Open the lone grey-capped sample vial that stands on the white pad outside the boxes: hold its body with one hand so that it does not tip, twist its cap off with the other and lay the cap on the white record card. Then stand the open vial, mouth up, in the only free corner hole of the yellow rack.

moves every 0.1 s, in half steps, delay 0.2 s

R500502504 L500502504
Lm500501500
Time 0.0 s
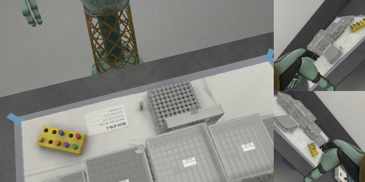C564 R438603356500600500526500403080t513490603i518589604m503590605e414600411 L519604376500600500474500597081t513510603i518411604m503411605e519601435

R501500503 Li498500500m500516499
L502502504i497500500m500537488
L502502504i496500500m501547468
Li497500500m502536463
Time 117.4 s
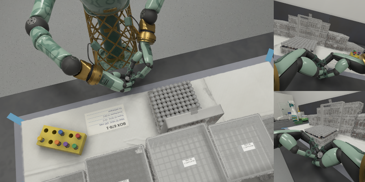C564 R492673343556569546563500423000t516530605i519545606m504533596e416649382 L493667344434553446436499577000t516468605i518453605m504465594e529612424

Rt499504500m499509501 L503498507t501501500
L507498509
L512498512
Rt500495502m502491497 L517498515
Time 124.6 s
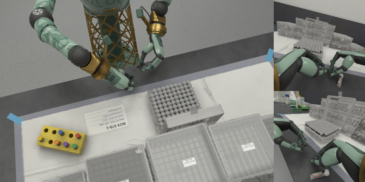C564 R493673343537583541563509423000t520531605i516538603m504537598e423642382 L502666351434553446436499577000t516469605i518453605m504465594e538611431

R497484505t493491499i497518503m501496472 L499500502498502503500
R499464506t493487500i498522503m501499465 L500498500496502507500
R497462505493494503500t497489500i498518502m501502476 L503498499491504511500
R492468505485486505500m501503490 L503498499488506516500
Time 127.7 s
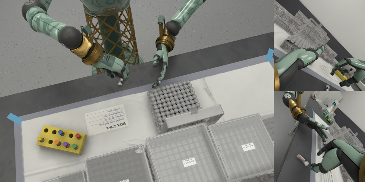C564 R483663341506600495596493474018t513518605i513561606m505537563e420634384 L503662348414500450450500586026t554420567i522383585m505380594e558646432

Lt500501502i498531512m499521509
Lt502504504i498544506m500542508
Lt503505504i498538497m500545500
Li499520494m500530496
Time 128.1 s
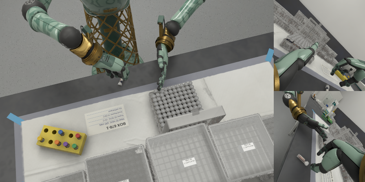C564 R483663341506600495596493474018t513518605i513561606m505537563e420634384 L503662347414500450450500586015t551415562i521394592m504382595e558647432

Li500507496
Lt501501501i500503498m500506497
hold
Li499512494m500514492
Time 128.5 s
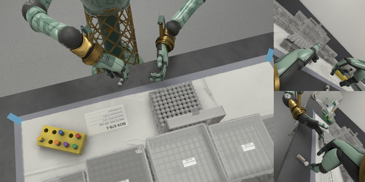C564 R483663341506600495596493474018t513518605i513561606m505537563e420634384 L503662348414500450450500586000t553419566i519431589m504426596e558646432

hold
Li500510494m500511493
Li500509492m500509492
Li500508492m500509491
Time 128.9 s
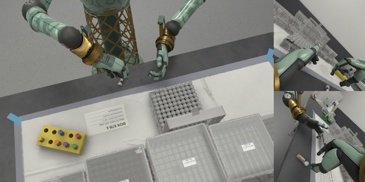C564 R483663341506600495596493474018t513518605i513561606m505537563e420634384 L503662347414500450450500586000t554420567i519441584m504438589e558646432

Li500507492m500508491
Li500505491m500506491
Li500505491m500505490
Li500505491m500506490
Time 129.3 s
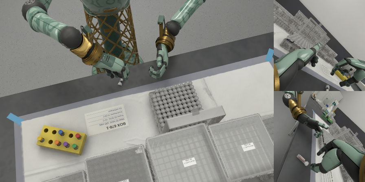C564 R483663341506600495596493474018t513518605i513561606m505537563e420634384 L503662348414500450450500586000t554420567i519450575m504449579e558646432

Li500505491m500506490
Li500504491m500505490
Li501500500m501500500
Lt499499500i500500499m500500499
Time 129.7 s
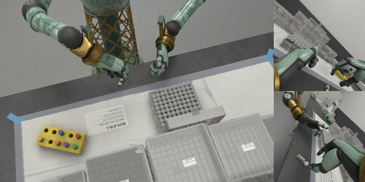C564 R483663341506600495596493474018t513518605i513561606m505537563e420634384 L503662348414500450450500586000t554420567i519457563m504456566e558646432

Lt497499499i500500499m500500498
Lt497498499m499500497
Lt497499499i500500497m500500496
Lt496498499i500500497m500500496
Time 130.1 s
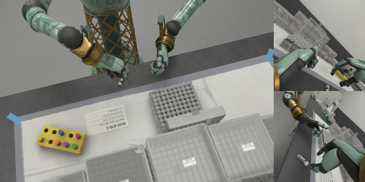C564 R483663341506600495596493474018t513518605i513561606m505537563e420634384 L503662348414500450450500586000t553419567i519458560m504458562e558646432

Lt496498499i500500496m500500496
Lt496498499i500500496m500500496
Li500500496m500500496
Li500499497m500499496
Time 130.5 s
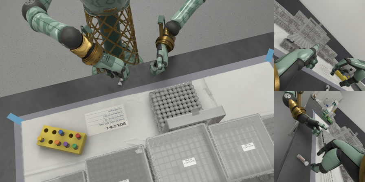C564 R483663341506600495596493474018t513518605i513561606m505537563e420634384 L503662348414500450450500586000t549417566i519458556m504458557e558646432

Lt499500500i500499497m500499496
Lt499500500i500499497m500499496
Li500499497m500499496
Li500499497m500499496
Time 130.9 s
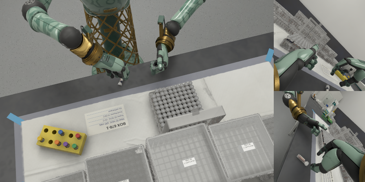C564 R483663341506600495596493474018t513518605i513561606m505537563e420634384 L503662348414500450450500586000t546416565i519458552m504458554e558646432

Li501499497m500499496
Li501499497m500499496
Li500499497m500499496
Li500499497m500499496
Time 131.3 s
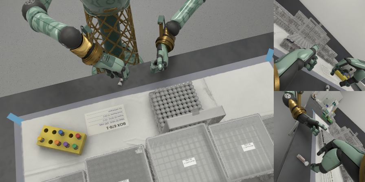C564 R483663341506600495596493474018t513518605i513561606m505537563e420634384 L503662348414500450450500586000t545416565i519459550m504460551e558646432

Li500499497m500498496
Lm500498496
Lm500498496
hold
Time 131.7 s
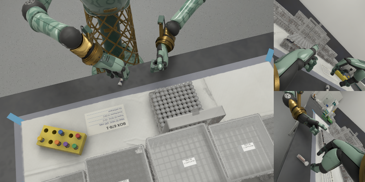C564 R483663341506600495596493474018t513518605i513561606m505537563e420634384 L503662348414500450450500586000t545416565i519460548m504461547e558646432

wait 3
L496498502
hold
L496500502
hold
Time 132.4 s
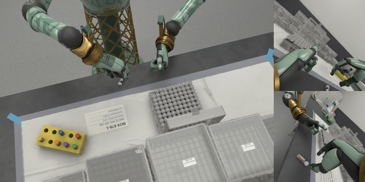C564 R483663341506600495596493474018t513518605i513561606m505537563e420634384 L503662347414500450450500586000t545416565i519461547m504462545e558646432

hold
Li500499497m500498496
Li500503502m500500498
Lt500499499i499503528m500508517
Lt500498499i499474552m500492551
Lt503498498i502426540m500443561
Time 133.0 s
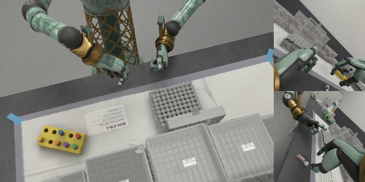C564 R483663341506600495596493474018t513518605i513561606m505537563e420634384 L503662347414500450450500586000t545416565i519462546m504463543e558646432

Lt500498499i504419512m499401525
hold
Lt499499500m499464486
Lt501501501i500504502
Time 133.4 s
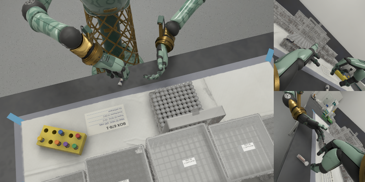C564 R483663341506600495596493474018t513518605i513561606m505537563e420634384 L503662347414500450450500586000t548414564i520404599m504417608e558646432

Lt504508507i498547512m500531514
L496498502t499517515i496575490m501573501
Lt489525518i496565463m501582465
Lt482522515i498533455m501555451
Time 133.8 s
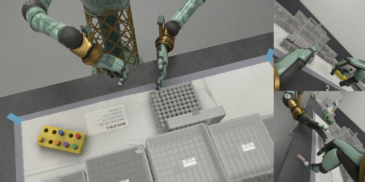C564 R483663341506600495596493474018t513518605i513561606m505537563e420634384 L503662347414500450450500586010t547415566i521400596m503386598e558646432

Lt486516508
Lt491508503
Lm500500494
Lt498503500m500499496
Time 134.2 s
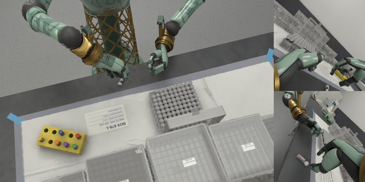C564 R483663341506600495596493474018t513518605i513561606m505537563e420634384 L503662347414500450450500586000t533440585i518464556m505467560e558646432

hold
Lt500501500
Lt500501500
hold
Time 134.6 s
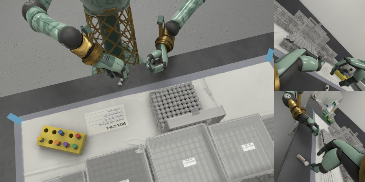C564 R483663341506600495596493474018t513518605i513561606m505537563e420634384 L503662347414500450450500586000t529444585i518465554m505466554e558646432

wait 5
Lt500499500i500500501
Lt506495499i500500518m500503509
Lt516486494i502476543m499488539
Lt519478486i506432537m499444551
Lt512473479i505417510m499411527
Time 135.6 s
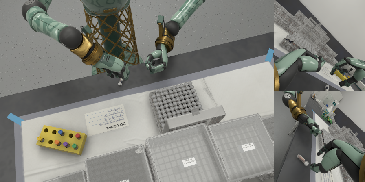C564 R483663341506600495596493474018t513518605i513561606m505537563e420634384 L503662347414500450450500586000t533443585i517466564m505468559e558646432

Lt503479481i503437486m500421498
Li500473483
Lt496495495i500494494m500487491
Lt499500500i499510506m500502501
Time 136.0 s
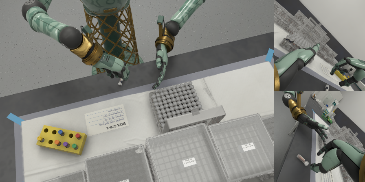C564 R483663341506600495596493474018t513518605i513561606m505537563e420634384 L503662347414500450450500586019t550416565i523384586m504384597e558646432

Lt503502502i498531512m500522509
Lt504504504i498541505m500540506
Lt504505504i498536497m500543497
Lt502503502i499521495m500528494
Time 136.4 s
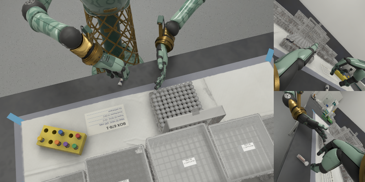C564 R483663341506600495596493474018t513518605i513561606m505537563e420634384 L503662347414500450450500586005t549415564i521402594m504392599e558646432

Lt502502501
Lt503502500i500504498m500504498
hold
R498504503 Li499512493m500513492
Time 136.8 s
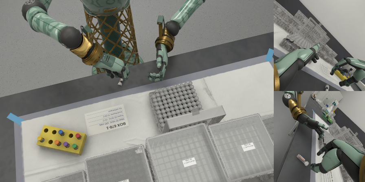C564 R483663341506600495596493474018t513518605i513561606m505537563e420634384 L503662347414500450450500586000t552418567i519431590m504428595e558646432

R498508503
R497514505498500499500 Li500511494m500511493
R497520505 Li500509493m500510492
R496524502 Li500508492m500509491
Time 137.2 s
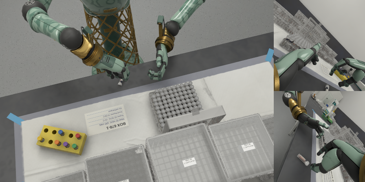C564 R484664340506600495596493474018t513518605i513561606m505537563e420635384 L503662347414500450450500586000t554420567i519442583m504440587e558646432

R496526502 Li500506492m500508491
R498524503 Li500505491m500506491
R497522505 Li500505491m500506490
R497520505 Li500505491m500506490
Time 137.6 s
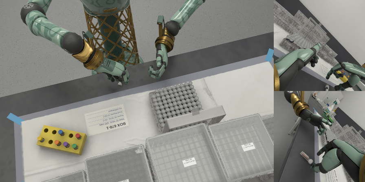C564 R483669340507600495596492474018t513518605i513561606m505537563e418637383 L503662347414500450450500586000t554420567i519451573m504450577e558646432

R498514503 Li500505491m500506490
R498510503 Li500504491m500505490
R498508503 Li500499500m501500500
Lt498499500i500500499m500500499
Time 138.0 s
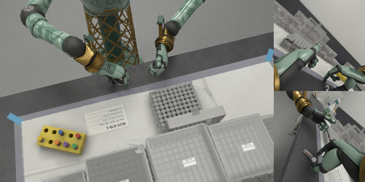C564 R483673340507600495596492474018t513518605i513561606m505537563e417639383 L503662347414500450450500586000t554420567i519457562m504457564e558646432

Lt497499500i500500499m500500498
Lt496498500i500500498m500500497
Lt496498499i500500497m500500496
Lt496498499i500500497m500500496
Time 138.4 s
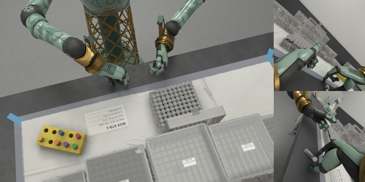C564 R483673340507600495596492474018t513518605i513561606m505537563e417639383 L503662347414500450450500586000t552419567i519458559m504458561e558646432

R500502504t500506500i500493500 Lt496498499i500500496m500500496
R500504504 Li500500496m500500496
Rt500506500i500493500 Lt498499500i500500496m500500496
R498504503t500506500i500493500 Li500499497m500499496
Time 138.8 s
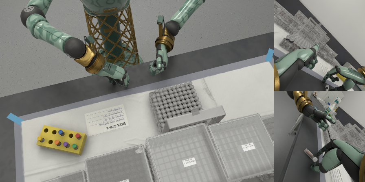C564 R483674340507600494596492474015t513520605i513558606m505537563e417639383 L503662347414500450450500586000t548417566i519457555m504458557e558646432

Rt500505500i500493500 Lt499500500i501499497m500499496
Rt500506499i501492499 Li501499497m500499496
Rt500507499i501492499 Li500499497m500499496
Rt500505499 Li500499496m500499496
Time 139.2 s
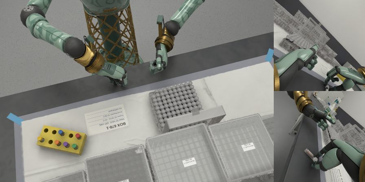C564 R483674341507600494596492474006t513524605i513549606m505537563e417639383 L502662348414500450450500586000t546416566i519458552m504458553e558646432

Rt501506498i501495498m500500499 Lt499500500m500499496
Rt501508498i501492497m500500497 Li500499496m500499496
Ri501493497 Lm500499496
Rt501509498i501492498m500500497 Li500499496m500499496
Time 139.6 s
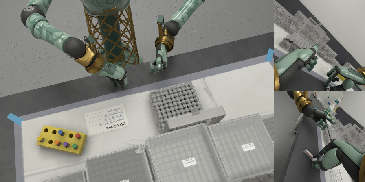C564 R483674340507600495596492474003t513525605i514546606m505537562e417639383 L503662347414500450450500586000t546416566i519459550m505460550e558646431

Rm500500497 Lm500498496
Lm500498496
hold
Rm500500497
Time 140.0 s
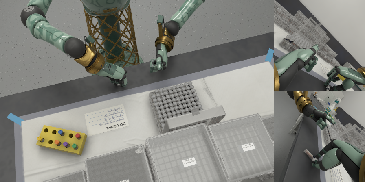C564 R483674340507600494596492474003t513526605i513546606m505537558e417639383 L503662347414500450450500586000t545416566i519460547m505461547e558646432

hold
hold
R498502503
hold
R498500503
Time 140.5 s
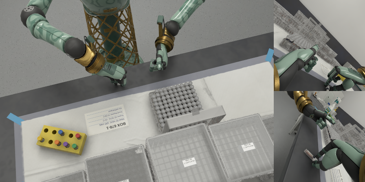C564 R483674340507600494596492474002t513526605i513546606m505537555e417639383 L503662347414500450450500586000t545416566i519461547m505462545e558646432

R498498503
R498496503
R500494504
R499492506
R497490505
hold
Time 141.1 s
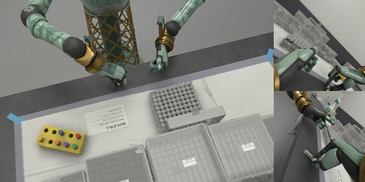C564 R484673340507600495596492474002t513527605i513546606m505537555e417639383 L503662347414500450450500586000t545416566i519461547m505462545e558646432

hold
hold
Lt512512507i500501497m500501496
Lt509510505
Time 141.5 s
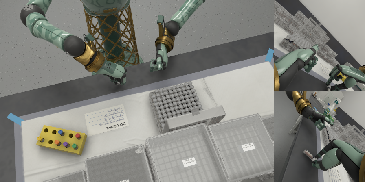C564 R483672341507600495596492474002t513527605i513546606m505537555e417638383 L503662347414500450450500586000t545416566i519461547m505462545e558646432

Lt508510504
Lt509510503
Lt511512503
Lt511513503
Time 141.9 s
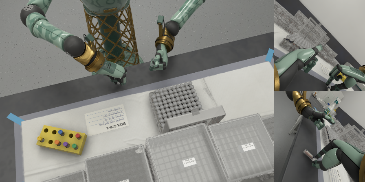C564 R483672341507600495596492474002t513527605i513546606m505537555e417638383 L503662347414500450450500586000t554426571i519462545m505464542e558646432

Lt510513503
Lt509514502
Lt508514502
Lt507513501
